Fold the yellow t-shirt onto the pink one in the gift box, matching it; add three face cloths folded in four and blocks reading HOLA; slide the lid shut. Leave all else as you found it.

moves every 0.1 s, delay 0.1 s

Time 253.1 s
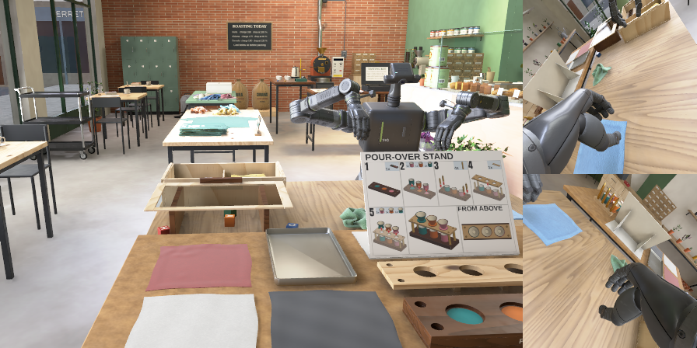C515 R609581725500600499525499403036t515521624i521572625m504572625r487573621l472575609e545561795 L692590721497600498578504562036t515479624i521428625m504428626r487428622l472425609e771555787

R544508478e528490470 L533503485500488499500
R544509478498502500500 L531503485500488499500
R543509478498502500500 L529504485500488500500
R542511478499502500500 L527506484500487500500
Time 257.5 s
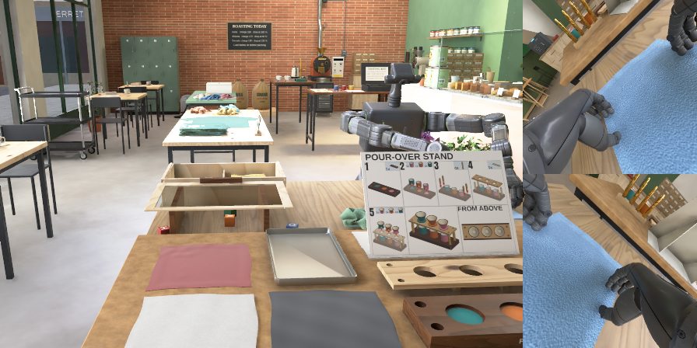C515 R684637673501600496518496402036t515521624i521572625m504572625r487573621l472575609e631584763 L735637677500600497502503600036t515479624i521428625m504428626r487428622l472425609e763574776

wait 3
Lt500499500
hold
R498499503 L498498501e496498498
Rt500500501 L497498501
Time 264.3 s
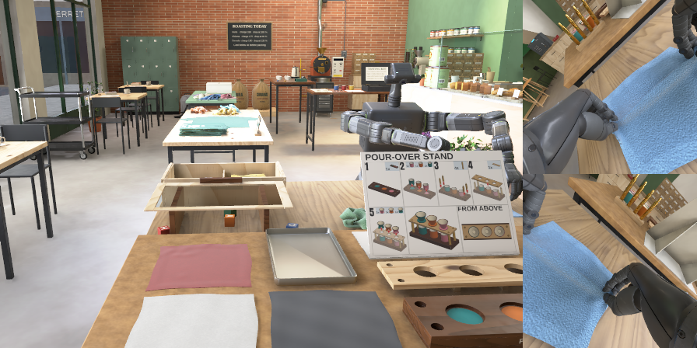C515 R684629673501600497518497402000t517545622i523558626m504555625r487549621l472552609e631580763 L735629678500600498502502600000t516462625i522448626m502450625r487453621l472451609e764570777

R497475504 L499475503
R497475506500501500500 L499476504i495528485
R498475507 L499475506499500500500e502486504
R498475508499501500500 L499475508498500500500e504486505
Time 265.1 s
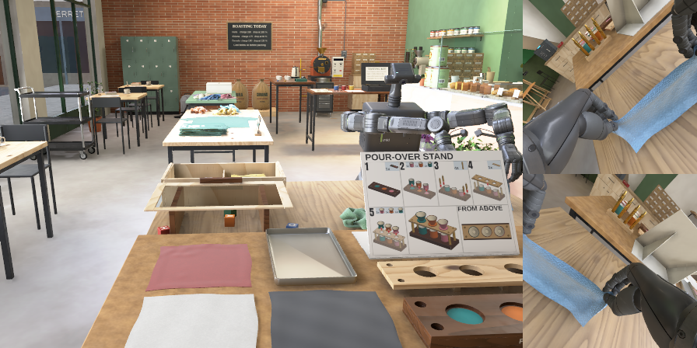C515 R683610678501600493517493402000t517545622i523558626m504555625r487549621l472551609e622569762 L735610682499600494504506600000t516461625i522447627m502450625r487453621l472451609e768561782

R498481511 L499481509497500500500
R498485509 L499486507498500500500
R499490506499500500500 L499490505
R499495504 L499494503499500500500
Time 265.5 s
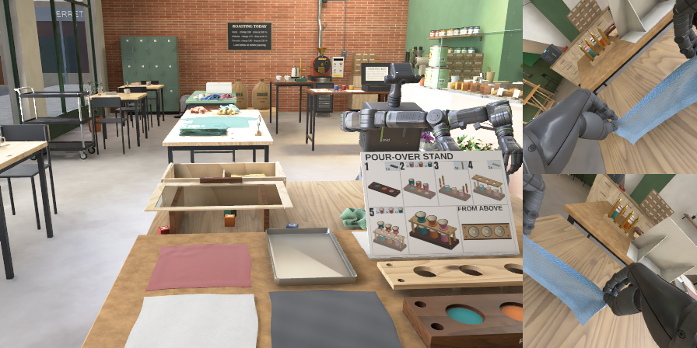C515 R683604681501600491516491402000t517545622i523558626m504555625r487549621l472551609e618565762 L735605684499600491504509599000t516461625i522447627m502450625r487453621l472451609e771559785

hold
hold
hold
hold
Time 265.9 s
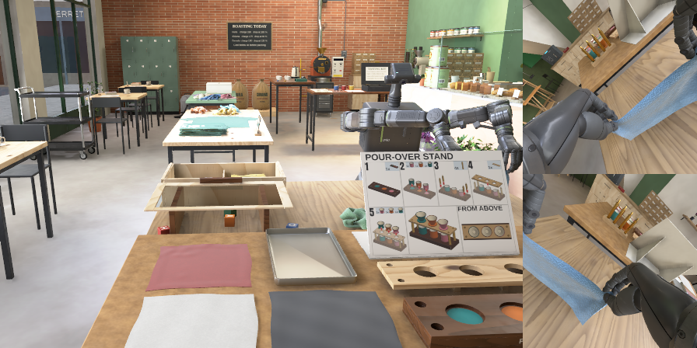C515 R683604681501600491516491402000t517545622i523558626m504555625r487549621l472551609e617565762 L735604684499600490504510599000t516461625i522447627m502450625r487453621l472451609e771559785

hold
R499499500
hold
hold
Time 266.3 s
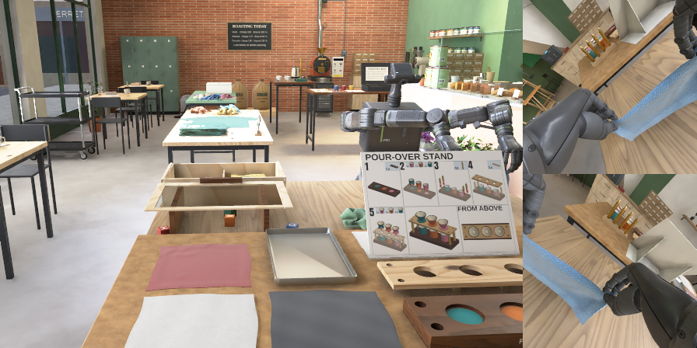C515 R683604681501600491516491402000t517545622i523558626m504555625r487549621l472551609e618565762 L735604684499600490504510599000t516461625i522447627m502450625r487453621l472451609e771559785

hold
hold
hold
hold
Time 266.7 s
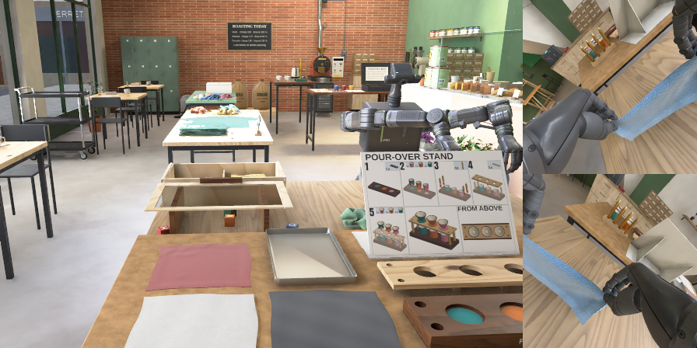C515 R683604681501600491516491402000t517545622i523558626m504555625r487549621l472551609e618565762 L735604684499600490504510599000t516461625i522447627m502450625r487453621l472451609e771559785

hold
hold
hold
hold
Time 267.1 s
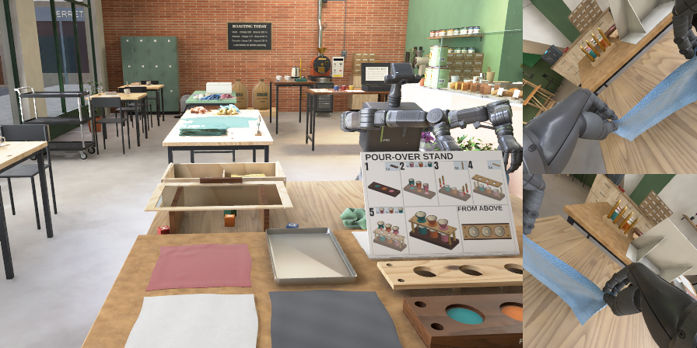C515 R683604681501600491516491402000t517545622i523558626m504555625r487549621l472551609e618565762 L735604684499600490504510599000t516461625i522447627m502450625r487453621l472451609e771559785

hold
hold
R499500504499500500500 L499500504499501499500
R499503508498501500500 L498503506
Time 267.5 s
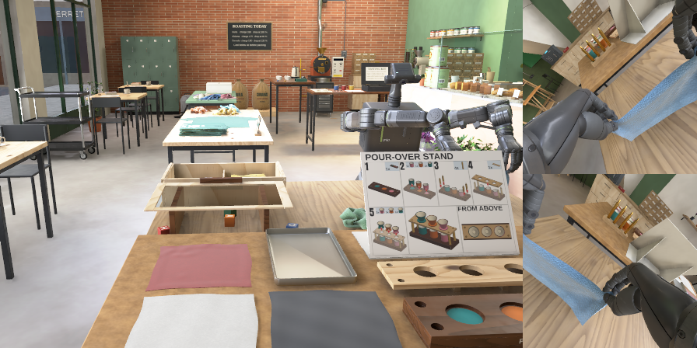C515 R683604681501600490516490402000t517545622i523558626m504555625r487549621l472551609e617565762 L735605685500599490505510599000t516460625i522447627m502450625r487453621l472451609e771559785

R499506512497501500500 L499505509498501499500
R498507514497501500500 L498507512497501499500
R498508516497501500500 L498508515497501499500
R498508518497501500500 L499508517497501500500e511500509
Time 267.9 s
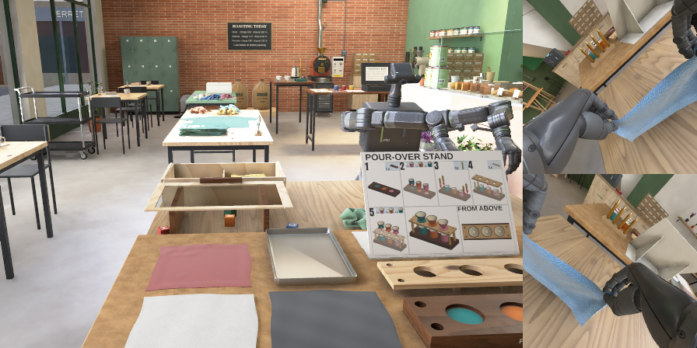C515 R683608687501599486515486402000t517545622i523558626m504555625r487549621l472551609e612565761 L735608689501599486506514599000t516460625i522446627m502450625r487453621l472451609e775559788

R499508519 L499507518
R499507519498500500500 L499507519498500500500
R499507519 L499507519
R499507519499500500500 L499507519498500500500
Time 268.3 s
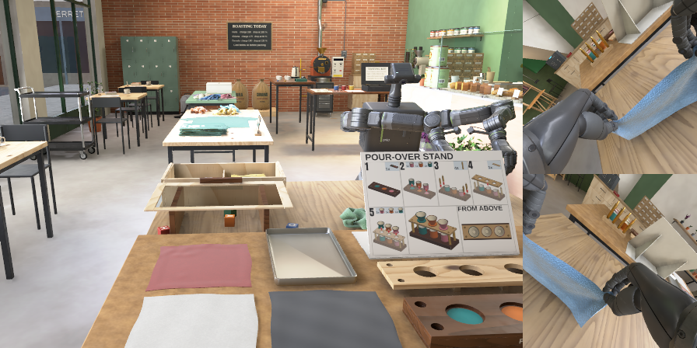C515 R683611693501599483514483402000t517545621i523558626m504555625r487549621l472551609e607565761 L735611695501599484506516598000t516460625i522446627m502450625r487453621l472451609e780560793

R498508518499500500500 L499508518
R498509518 L499509518499500500500
R499510517499500500500 L499510517499500500500
R499511517499500500500 L499510517
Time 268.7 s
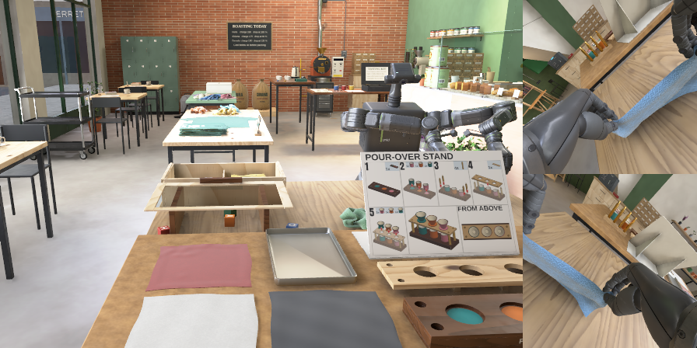C515 R683615699501598482514482403000t517545621i523558626m504555625r487549621l472551609e604566762 L734615702500598482506518598000t516460625i522446627m502450625r487453621l472451609e784562797

R499511516498500500500 L499511517499500500500
R498511516 L499511517499500499500
R499512516499500500500 L499512516e506503507
R499512516499500500500 L499512516499500500500
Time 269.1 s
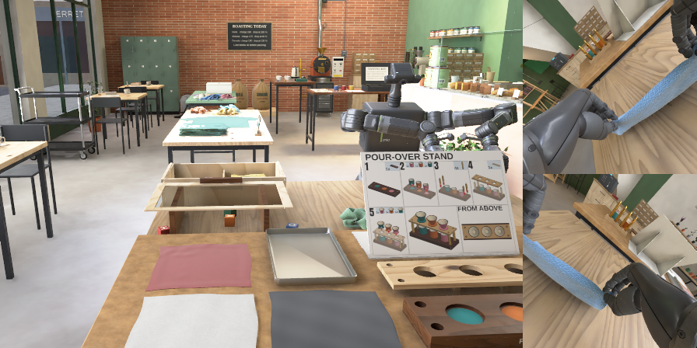C515 R682620706501598480514480403000t517545621i523558626m504555625r487549621l472551609e602567761 L734620709501598480507520598000t516460625i522446627m502450625r487453621l472451609e787564801

R499512516 L499511515498500500500
R498512516499500500500 L499512516498500500500
R499511516498500500500 L499511516
R499511516 L499510517498500500500
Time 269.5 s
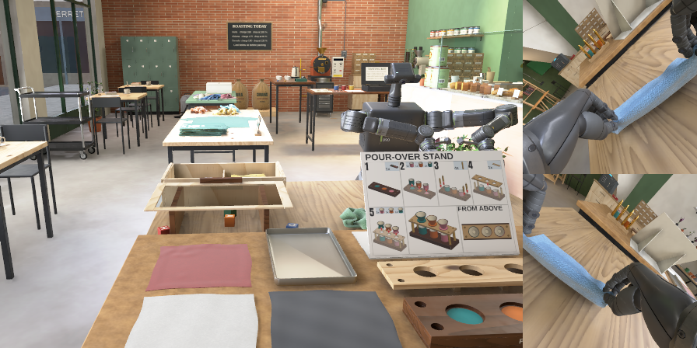C515 R682625712501597477514477404000t517545621i523558626m504555625r487549621l472551609e600569761 L734625715501598478507522597000t516460625i522446627m502450625r487453621l472451609e790567804

R499510517498500500500 L499510517498500500500
R499511517498500500500 L499511517497500500500
R498511517497500500500 L499510517
R499511517497500500500 L499510518498500500500
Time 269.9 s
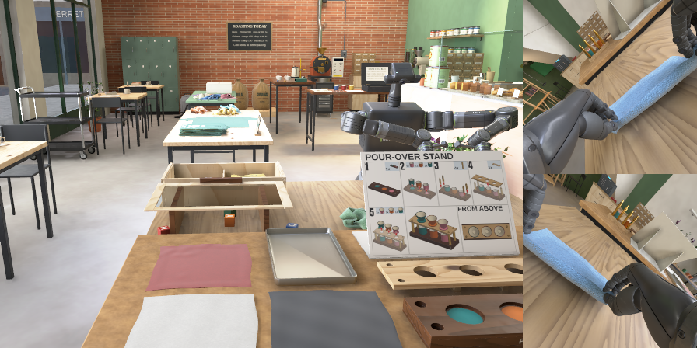C515 R682630718501597474515474404000t517545621i523558626m504555625r487549621l472551609e600571761 L734630721501597475507525597000t516460625i522446627m502450625r487453621l472451609e793571808

R499509517 L499509517498500500500
R499509517499500501500 L499510517498500500500
R498509516499500501500 L499509516
R499507514 L499507514
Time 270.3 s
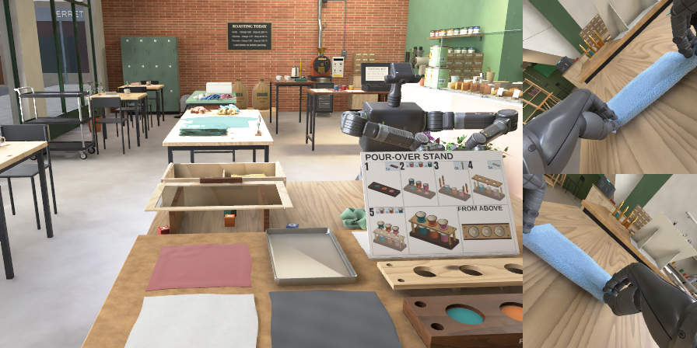C515 R682633724501596472515473405000t517545621i523558626m504555625r487549621l472551609e601573761 L734633726500596473506527596000t516460625i522446627m502450625r487453621l472451609e795574812

R499505511 L499504511e502499504
R499503508 L499503508
R499502505
hold
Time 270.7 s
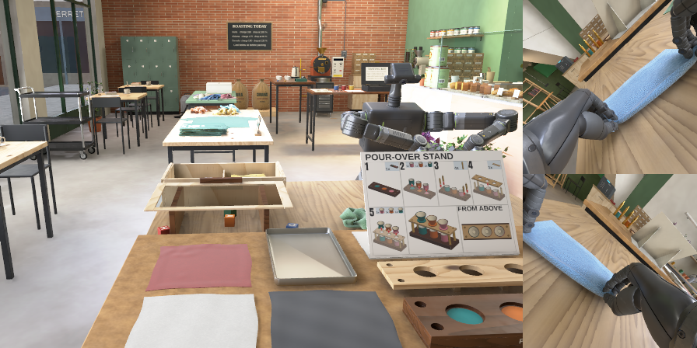C515 R682635727501596472515472405000t517545621i523558626m504555625r487549621l472551609e601574761 L734635730501596473507527596000t516460625i522446627m502450625r487453621l472451609e796574813

hold
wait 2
Rt504529483i497477489m500490495r500502500l500502500 Lt505460477i496526487m503509494r500498500l500498500
Rt501511494i498489495m500499498r500508501l499508501 Lt502480490i498511495m502500498r500491501l499493501
Rt499489502i499504499m500509500r500516500l500512500 Lt500504498i499492499m501488500r499484501l499482501
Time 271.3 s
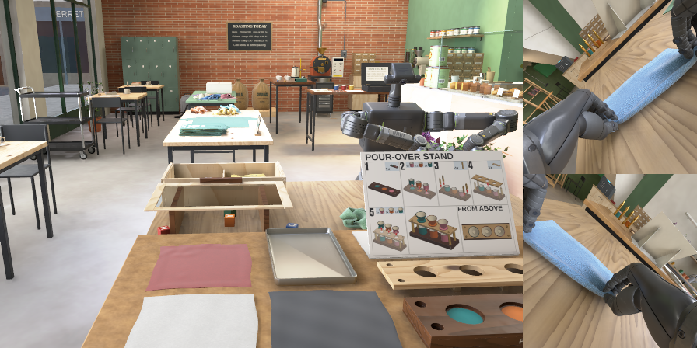C515 R682635727501596472515472405000t516546621i522559626m503556625r487554622l472555610e601574761 L734635730501596473506527596000t516460624i522445627m502448625r487448622l472447610e796574813

Rt499481503i499508499m501512500r500513500l500515500 Lt499514500i499486500m501486500r500480501l500481500
Rt499478503i499509499m501512500r500509499l501508499 Lt499517500i499484499m502483501r500487500
Rt499485502m500507501r500506500l500508500 Lt499514501i499490499r501493499
Rt500495500i500502500m500502500 Lt500505500i500498499m501496500
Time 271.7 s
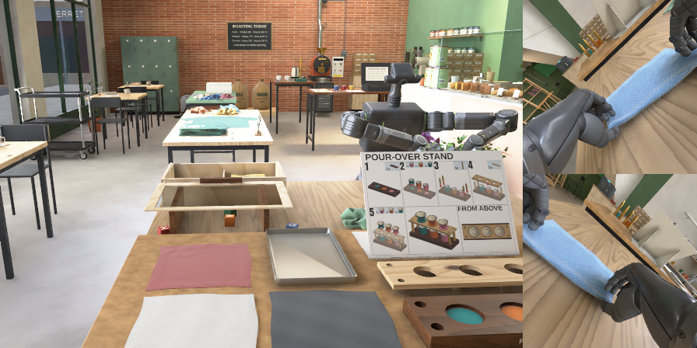C515 R682635727501596472515473405029t515525624i521568625m504569625r487566621l472568609e601574761 L734635729501596473506527596030t515475624i521430625m504431625r487432622l472430609e796574813

Rt500501500m500499500 Lt500499500i500502500
Lt500498500
hold
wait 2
R499490501503501499500t500495500i500505500m500505500r500505500l500505500 L499490501502501499500t500506500i500494499m500494500r500494500l500494500
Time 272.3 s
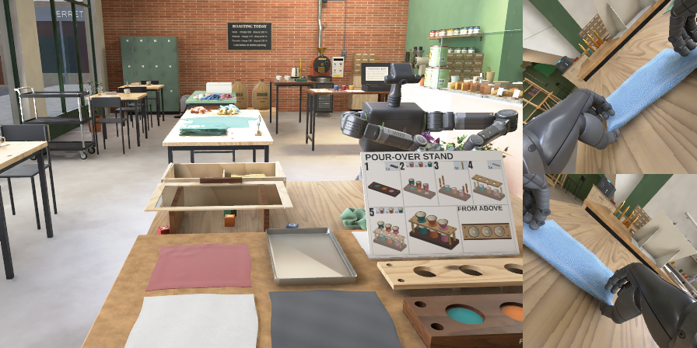C515 R682635727501596472515472405026t515526624i521567625m504567625r487568622l472570610e601574761 L734635729501596473506527596027t515474624i521432626m504432625r488432621l472430609e796574813

R499481501505501499500 L499481501505502499500t500507500r500493500l500493500
R498472500508501499500 L499473500507504499500i500494500
R497471501509501500500 L498472501508506499500
R496472500508501500500 L497475500508508499500
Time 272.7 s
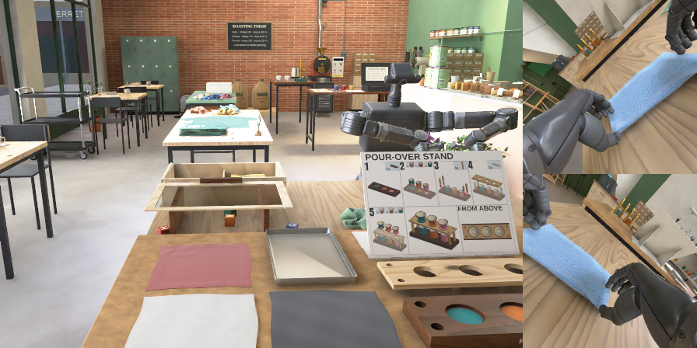C515 R681627727501598481513481403035t515522624i521572625m504572625r487573622l472575610e599569761 L734627730501598481511519598039t515480624i521426625m504426625r488425621l472424609e796570814

R495478500507500500500 L495481498507510499500
R492483498506500500500 L494486496505512499500
R489485497505500500500 L492487494504514499500
R487486498505500500500 L491487493504516499500
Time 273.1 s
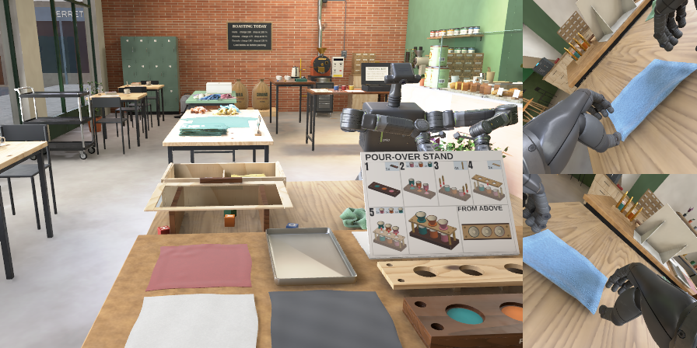C515 R679620727501599490513490401036t515522624i521572625m504572625r487573622l472575610e596565763 L732621728500599489527511596040t515480624i521425625m504426625r488425621l472423609e795566812

R485487498505500500500 L490487492504517499500e492488490
R484488497504500500500 L489490492504518499500e491491487
R483489497503500500500 L487491492503519499500e491494486
R482490497503500500500 L487493492503519499500
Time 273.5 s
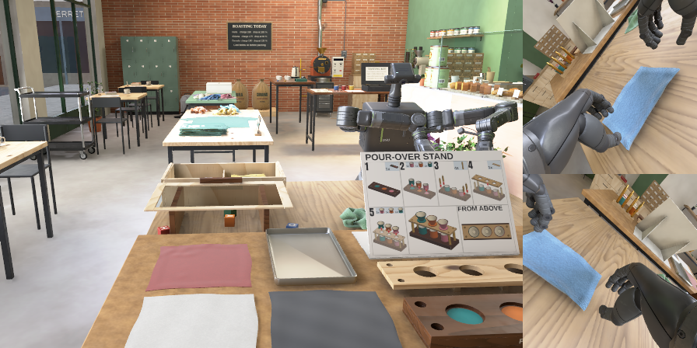C515 R674616726500600495513495401036t515522624i521572625m504572625r487573622l472575610e591563764 L728618725499600494546506588040t515480624i521425625m504426625r488425621l472423609e791562808

R482490497503500500500 L487493491502519500500
R481490497 L487495492502519500500
R481490497502500500500 L487496492501519499500
R482488498 L487496493500519499500
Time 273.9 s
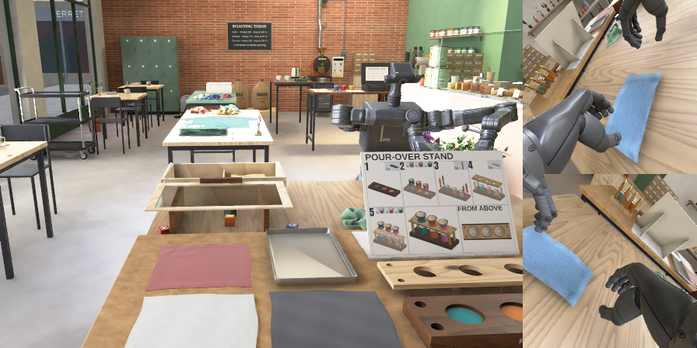C515 R666612724500600499513499401036t515522624i521572625m504572625r487573622l472575610e584562766 L723615721498600498570503572040t515480624i521425625m504426625r488425621l472423609e788563801

R483487498 L487497494500519500500
R484485498 L488498496500518500500
R485484498 L488499496500517500500e488503484
R485483498 L488499496500517500500
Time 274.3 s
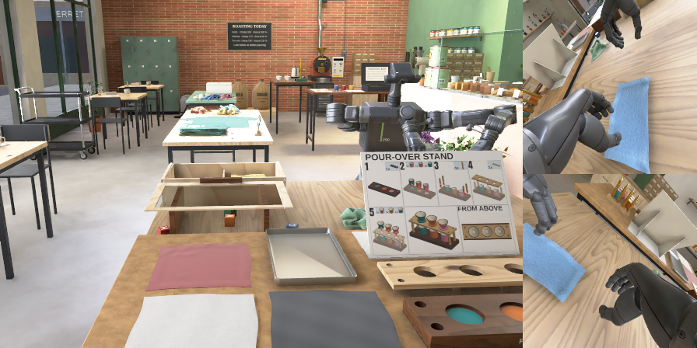C515 R660607723500600500513500401036t515522624i521572625m504572625r487573622l472575610e579560769 L718615719498600498585503552040t515480624i521425625m504426625r488425621l472423609e784566795

R484483498 L488500496500517500500
R484482498 L488500497500517500500
R484482499 L487501498500516500500
R484481499 L488501498500516500500
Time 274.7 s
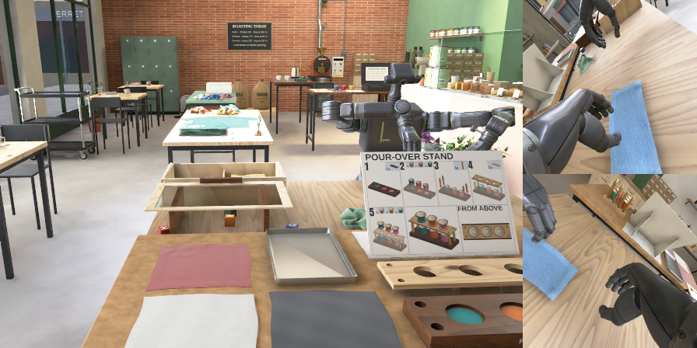C515 R654600722500600500513500401036t515522624i521572625m504572625r487573622l472575610e575558771 L714616717498600499595503531040t515480624i521425625m504426625r488425621l472423609e778568789

R484480498 L488502497500517500500
R486483498 L489502497500516500500
R488485499 L490503498500513499500
R491487500 L492502499499510500500
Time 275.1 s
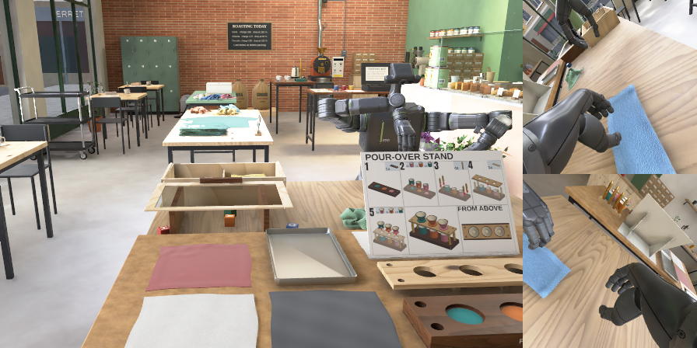C515 R649594721500600500513500401036t515522624i521572625m504572625r487573622l472575610e572556774 L710617716498600500599502511040t515480624i521425625m504426625r488425621l472423609e772570783

R493490500 L494501500499507500500
R496495500 L497500501500504500500
hold
hold
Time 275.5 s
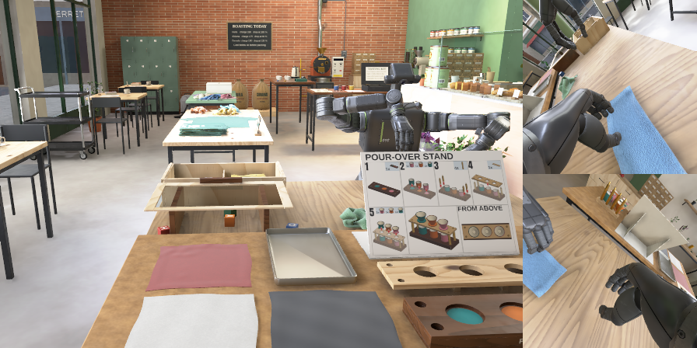C515 R647591720500600500513500401036t515522624i521572625m504572625r487573622l472575610e570556774 L708617716498600500600502504040t515480624i521425625m504426625r488425621l472423609e770571781

hold
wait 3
R501499501
hold
hold
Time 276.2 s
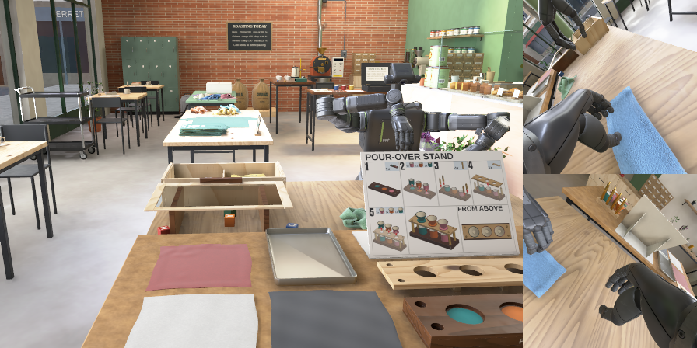C515 R647591720500600500513500401036t515522624i521572625m504572625r487573622l472575610e571556774 L708617716498600500600502504040t515480624i521425625m504426625r488425621l472423609e770571781

hold
L500504501e499499500
L500509502
L500516502
L501521502
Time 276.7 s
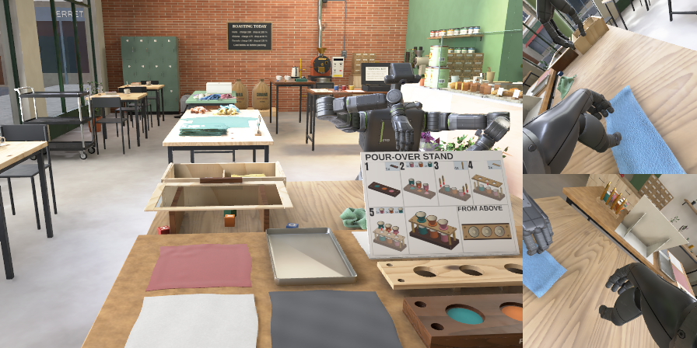C515 R647591720500600500513500401036t515522624i521572625m504572625r487573622l472575610e571555774 L708621716498600500600502504040t515480624i521425625m504426625r488425621l472423609e770572781

L501525502
L501525502
L500525503
L500522503e500508500
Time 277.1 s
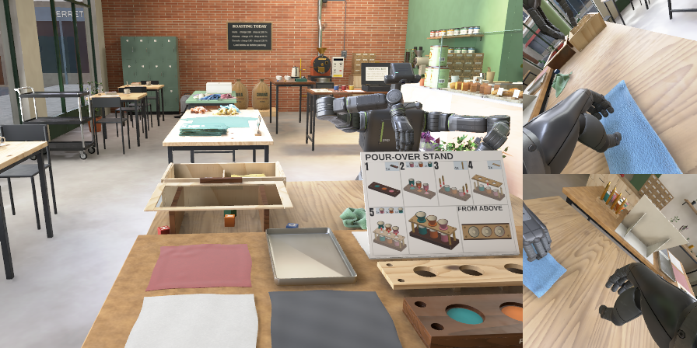C515 R647591720500600500513500401036t515522624i521572625m504572625r487573622l472575610e571556774 L709630716498600500600502504040t515480624i521425625m504426625r488425621l472423609e771577781

L500516502
L501511502
L500506501
hold
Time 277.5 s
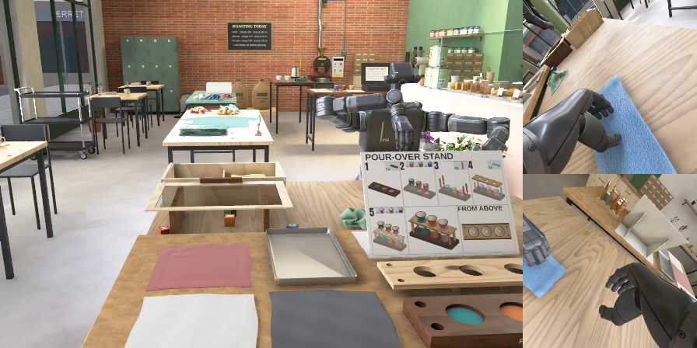C515 R647591720500600500513500401036t515522624i521572625m504572625r487573622l472575610e571555774 L709636717498600500600502504040t515480624i521425625m504426625r488425621l472423609e771579781

hold
L500499501
Lm500499501
L500500501
L500501501
L500502501t500501501
hold
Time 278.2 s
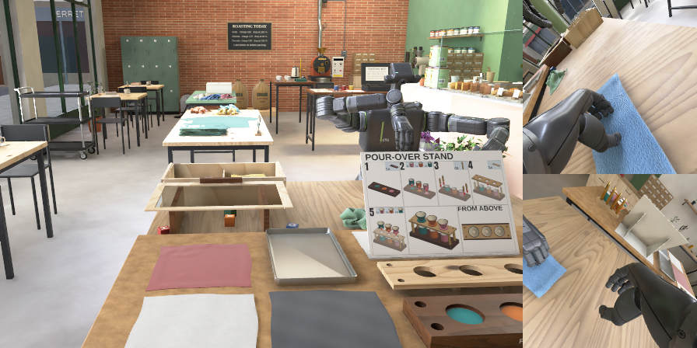C515 R647591720500600500513500401036t515522624i521572625m504572625r487573622l472575610e571555774 L709637717498600500600502504040t515480625i521425625m504426625r488425621l472423609e771579781

L500502501i500501500
Lm499499500
hold
Lt500502500
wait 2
L500503501t500495500i500505500m500505500r500505500l500504500
hold
Li500505500l500504500
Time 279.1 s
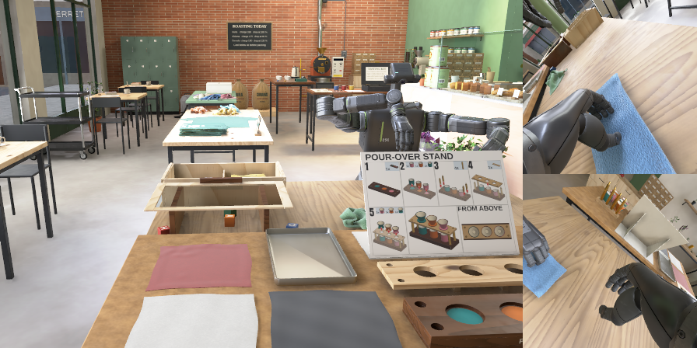C515 R647591720500600500513500401036t515522624i521572625m504572625r487573622l472575610e571555774 L709637717498600500600502504035t515479625i521429626m504429625r488428621l472426609e771579781

Lt500494500i500506500m500505500r500505500l500505500
Lt500494500i500506500m500505500r500505500l500505500
Lt500493500i500506500l500505500
Lt500493499i500506499m500505500r500505500l501506500
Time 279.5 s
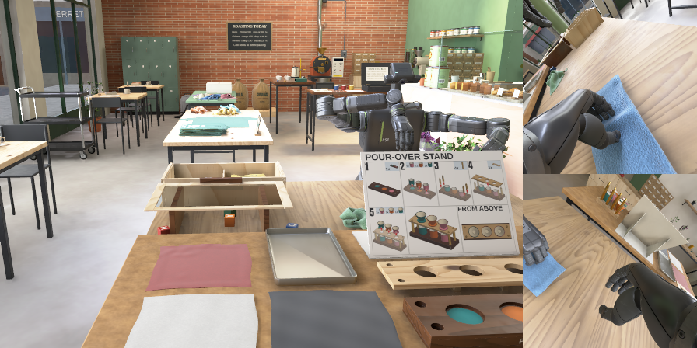C515 R647591720500600500513500401036t515522624i521572625m504572625r487573622l472575610e571556774 L709637717498600500600502504026t515475625i521434626m504434625r488434621l472432609e771579781

Lt500493499i500507499m500505500r500505500l501506500
L500502501t500493499i500506500m500505500l500506500
Lm500505500r500505500l500506500
Lt500495500i500505500m500505500r500505500l500506500
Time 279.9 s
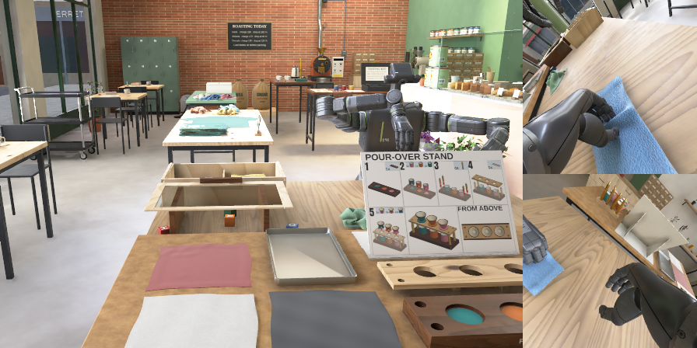C515 R647591720500600500513500401036t515522624i521572625m504572625r487573622l472575610e571556774 L709637717498600500600502504016t515470625i521440626m504439625r488439621l472439610e771579781

L500503502t500495500i500507500m500505500r500505500l500506500
Lt500494500m500506500r500505500l500506500
Lt500493499i500508499m501506499r500505500l500506500
Lt501497499i500509498m501507499r500505500l500506500
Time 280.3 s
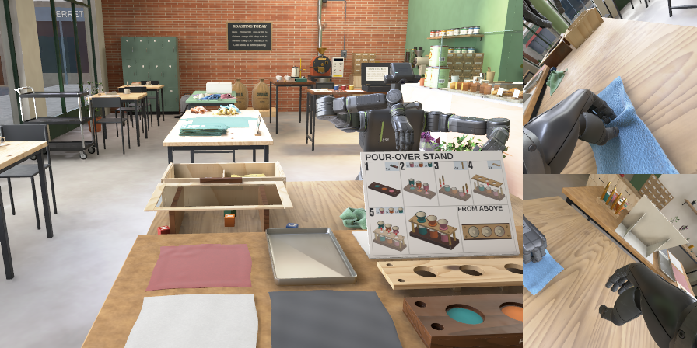C515 R647591720500600500513500401036t515522624i521572625m504572625r487573622l472575610e571555774 L709637717498600499600503504009t514469625i521445627m504444626r488446622l472447610e771579781

Lm500507499r500505500
Li500503499m500506499r500505500
Lm500507499r500505500
R500499501 Lt501494499i499503499m500502499
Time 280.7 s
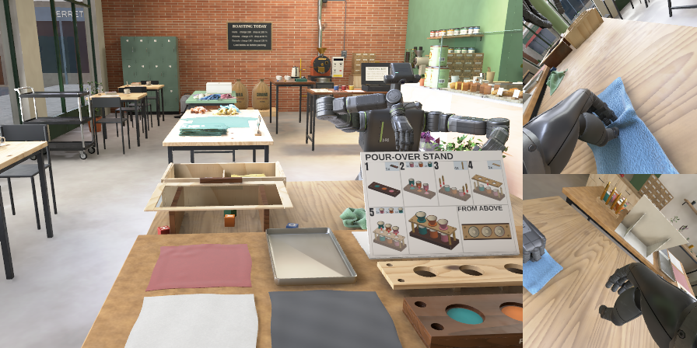C515 R647591720500600500513500401036t515522624i521572625m504572625r487573622l472575610e571556774 L708637717497600500600503504008t514471625i522447626m504447626r488451622l472451610e771579781

Lt502478494i498512496m501505497
L501503501500499500500t504463484i498520491m501509494
R500499501 L501503501t507454476i497526487m501513493
Lt507455476i498526487m501514493
